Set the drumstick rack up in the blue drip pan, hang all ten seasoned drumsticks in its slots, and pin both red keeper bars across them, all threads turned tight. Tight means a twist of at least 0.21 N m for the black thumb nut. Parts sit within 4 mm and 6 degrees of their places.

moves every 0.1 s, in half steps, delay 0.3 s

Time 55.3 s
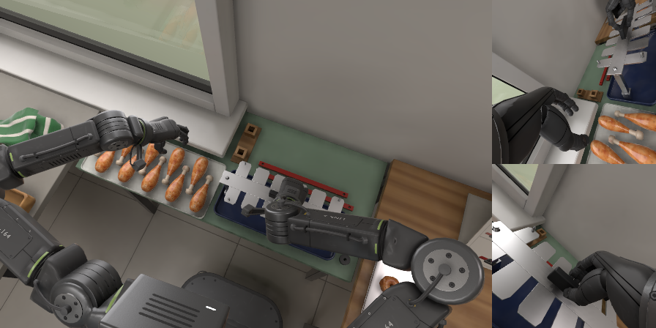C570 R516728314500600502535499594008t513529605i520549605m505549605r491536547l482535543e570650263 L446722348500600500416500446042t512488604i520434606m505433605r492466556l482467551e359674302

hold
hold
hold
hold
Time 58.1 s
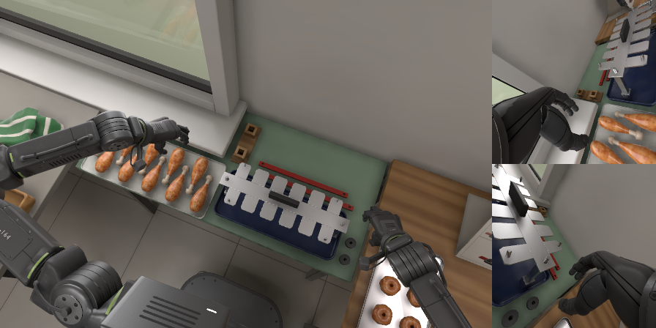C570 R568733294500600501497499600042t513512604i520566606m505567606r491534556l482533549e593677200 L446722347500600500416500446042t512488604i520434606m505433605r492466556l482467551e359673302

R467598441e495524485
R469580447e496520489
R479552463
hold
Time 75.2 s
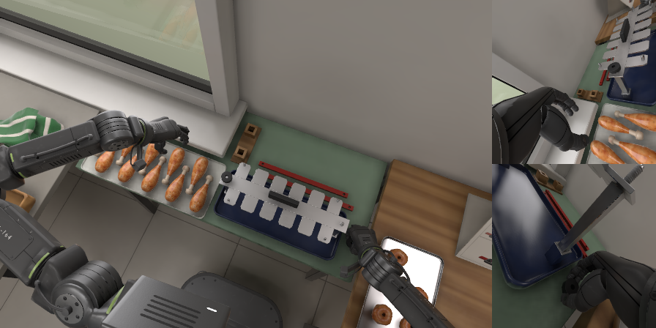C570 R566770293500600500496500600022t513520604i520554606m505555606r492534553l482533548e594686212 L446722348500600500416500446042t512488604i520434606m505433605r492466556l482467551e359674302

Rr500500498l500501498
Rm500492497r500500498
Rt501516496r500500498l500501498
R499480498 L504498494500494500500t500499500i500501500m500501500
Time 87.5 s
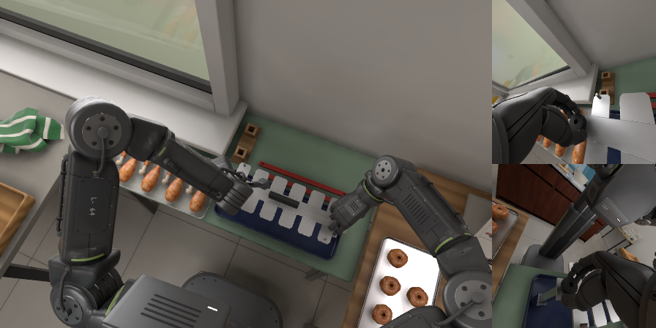C570 R553732299499600500419499442024t512521605i520559605m505557605r492534555l482533550e582658250 L480732330500600500535500406025t513480605i520442606m506442605r491466555l482467550e433638319

R499500498500604500500t502515496i499493499e551560402 L499500498500604500500t501483495i499508497m499508497e393528526
R499498496500628500500t503515496i499492498m500492497l501500498e549562384 L499500496500626500500t500482495i499508498m500508497l501500498e343568541
R497498499500638500500t503516495i499491497r500500498l501500498e538552377 L497498497499636498500t500482495i499508498m500508497r500500498l501500498e314602538
R497498499502640499500t503517495m500491497r500500498 L496498499501640497500r500500498e313620522
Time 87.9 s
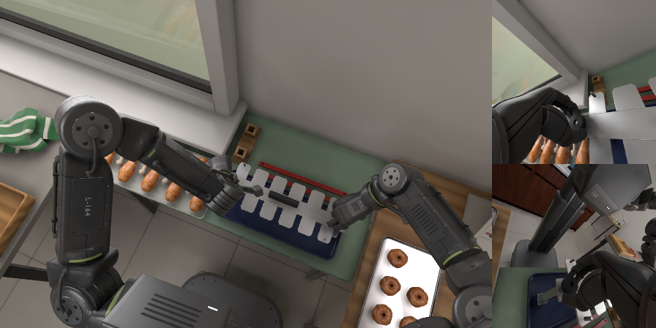C570 R553732299499600500409500459023t512522604i520558605m505557605r492534554l482533549e586661244 L480732330500600500516500401023t514479604i520444606m505443605r491466554l482467549e430636318

R497498499503640501500m500492497r500500498l500500498e515524396 L494498500501638497500r500500498l500500498e338616503
R497498497503632503500r500500498l500500498e508524413 L494498500501632497500e378596491
R497498497503624503500e505528435 L496498501501626497500r500500498l500500498e426554487
R497498497503616501500i498492498r500500498l500501498 L499498503501618496500e461530492
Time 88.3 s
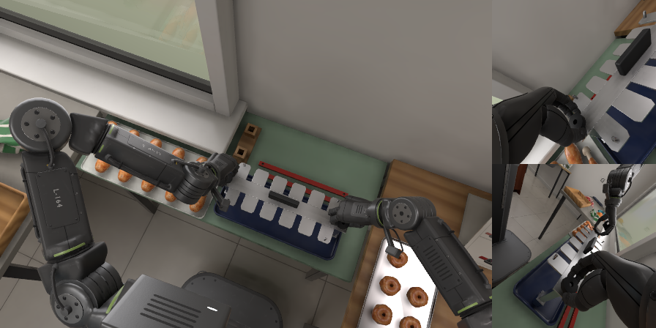C570 R553732299501600500409502541022t512522604i520557605m505556605r492534551l483533547e593670225 L480732329499600499437499423021t514478604i520444605m505443605r492466551l483467546e403649324

R496498499503612501500 L499498504501612496500
R496498501502612499500 L499498504501610496500t499483495r500499498l500499499
R496498501504620499500r500501499l500501499 L501498502499618496500
R496498501504628499500 L500498500497628497500
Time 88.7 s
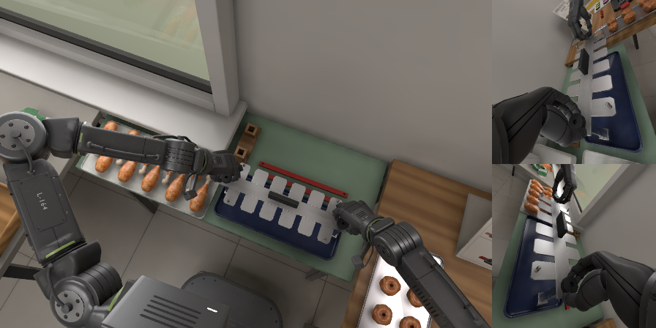C570 R553732299501600499458501591022t512522604i520557605m505556605r492534549l482533544e594673213 L479732329498600501401498484021t514477604i520444605m505443605r492466549l482467544e388661323

R497496503504632499500e491476603 L501498497497632497500e565552535
R495498504504630499500e473432632 L501498497497632497500
R494498502501632497500r500501499l500501500e434366660 L501498497497632499500t498483494r500499499l500499499e600514533
R498498501501632496500e394332667 L501498497498632501500e615484528
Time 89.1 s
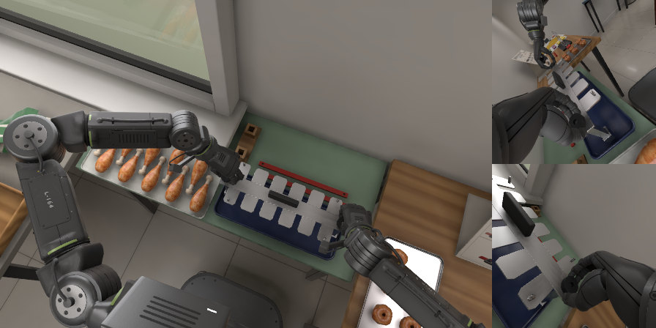C570 R553732299500600499525501597022t512522604i520558605m505556605r492535548l482534543e594673217 L479732330499600502413498549021t514477604i520444605m505443605r492465548l482466543e390669326

R504496499500604494500e400360627 L501496497498602501500e598472515
R506494498500562494500t506517495r499501499 L501496497498560501500
R503496497501526496500
Lt497485495i499507498
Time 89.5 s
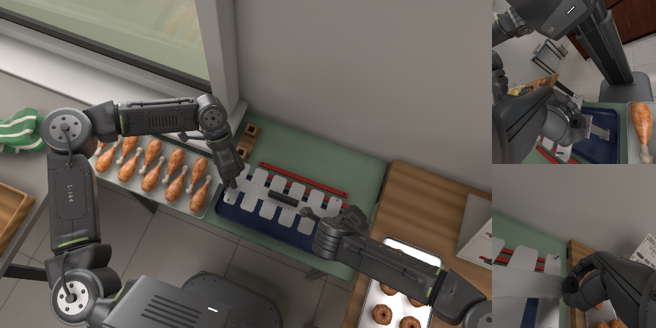C570 R552732299498600500584501554022t510523604i519558605m505556605r492535547l482535543e587657240 L479732330501600501470499595021t514478604i520444605m505444605r492464547l482465542e404672331

Lt497489497i499505499m501506498
hold
R500496500
Lm500506498
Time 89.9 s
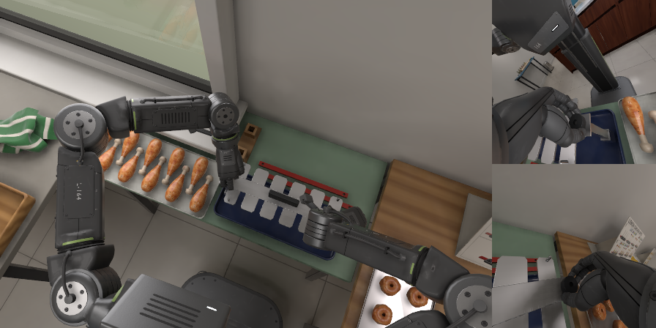C570 R552732299500600500593500538022t513522604i520558605m505556605r491536547l482535543e578647248 L480732330501600500487500599021t513478604i520444605m505443605r492464547l482465542e411670332

hold
L501496497
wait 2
Rt501511497i500495499m500496498e493492504 Lt499492498i499503499m500503499e506492500
R500498500500498500500t500502500i500499500m500499500 L501496496500498500500t500499500i500501500m500501500
R500498500500492500500t500499500i500501500m500501500e489480499 L501496496500494500500t500501500i500499500m500499500
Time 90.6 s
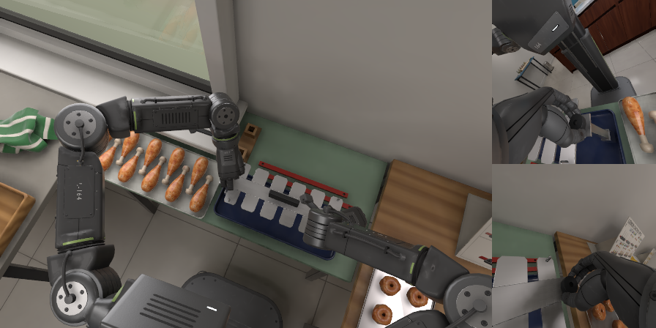C570 R553732299501600500593499538022t513522604i519558605m505556605r491536547l482535543e578647248 L480732330501600500487500599022t512478604i520444605m506443605r492464547l482465542e411669332

R500498500500482500500t500499500i500502500m500501500e493482492 L501498496500482500500t500501500i500498500m500498500
R500498500500448500500t501499500i500502500m500502500 L499498498502448499500t499501500i500497500m500497500e461490492
R499498498500412500500t501498500i500503500m500503500e552530419 L497500499502414499500t500502500i500497500m500497500
R499498496500386500500t501495500i500504500m500506500r500499502l500499502e581578379 L497498499500386500500t500505500i500494500m500496500r500500501l500501502
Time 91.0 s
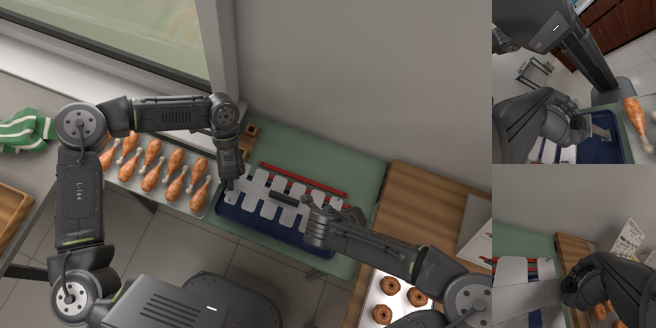C570 R553732299501600500592500538024t512521604i520558605m505556605r491536547l482535543e578646248 L480732330501600500486500599024t513480605i520444605m506443605r492464547l482465542e412668332

R499498496502374499500i500503500r500499503e590618355 L499498496499376498500t500504500r500501503
R501500496502372499500t500497500r500498506l501498504e572632353 L499498496499372498500r500502506l501502505e418474469
R505500496504372499500l500500503e548624369 L499498498499372496500l500501503e428482468
R506498498504382501500r500500503l500500503e527600400 L499498498499382496500e450470471
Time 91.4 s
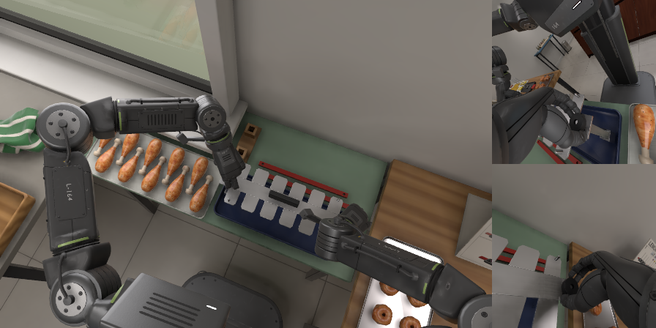C570 R552732300500600499569501572031t513518605i520562605m505560605r491536547l482535543e584648238 L480732330500600501448499585031t512483605i520439605m506439605r492464547l482465543e403666330

R504496501504392501500r500500502l500500502e513570434 L499496498501392496500r500500502l500500501e476450474
R504496501503400501500 L499496496499402498500r500500502e492456482
R502498499503402501500r500500502 L500498494499404498500l501500501e487498494
R500498500503402503500l500500501 L500498494499402498500r500500502l500500501
